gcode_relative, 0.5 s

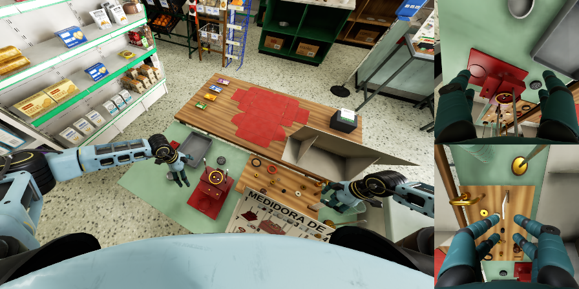R 253 -466 177, 4 6 -100, -87 49 0, 22, tips 18 -19 131, 19 19 131, -19 18 131, -19 -20 131. L 397 137 161, -2 -25 -97, 100 -6 0, 112, tips 19 66 131, 19 -66 131, -19 -66 131, -19 66 131. Base. Camera 122 -3 801, 55 -1 -84, -2 -100 0

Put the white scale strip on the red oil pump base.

T1 G91 G1 X-1.4 Y-2.7 Z-0.4 A0.1 B0.1 C-0.2 S22.0
